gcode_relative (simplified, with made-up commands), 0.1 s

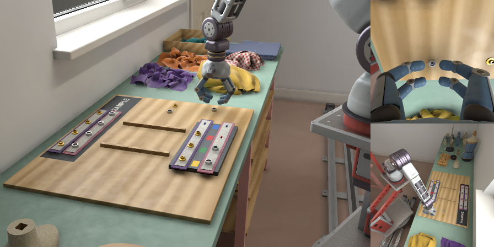R 263 -546 43, 0 0 -100, 48 -88 0, 25, tips 19 -20 131, 18 21 131, -18 20 131, -18 -20 131. Base. Camera 1322 362 581, -65 -64 -41, -71 71 0

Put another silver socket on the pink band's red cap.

G91 G1 X-1.7 Y-1.0 Z-4.5 A0.0 B0.0 C0.0 S25.0
